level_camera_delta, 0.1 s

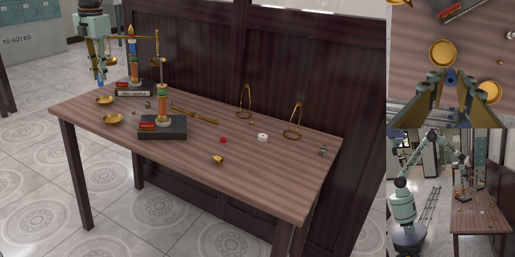R -380 453 1214, 0 100 1, 83 0 -55, 22. Base. Camera 1365, 1 50 86, 100 -2 0

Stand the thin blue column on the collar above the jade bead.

R539471474498500499497 B500500500
